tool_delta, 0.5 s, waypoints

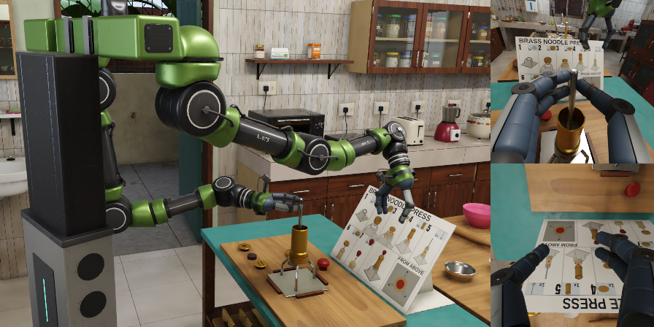R 455 496 1339, -11 99 -5, -46 -1 89, 61, tips 0 -40 145, 12 39 146, -12 38 146. L 177 489 1382, 98 12 15, 15 0 -99, 5, tips 0 12 145, 12 -10 146, -12 -9 146. Base. Camera 774, 1 25 97, 100 -2 0

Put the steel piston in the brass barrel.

R500500500500499500501t500499500i500500500m500500500 L456500505500500500495t500488495i500508496m500513493 B500500500
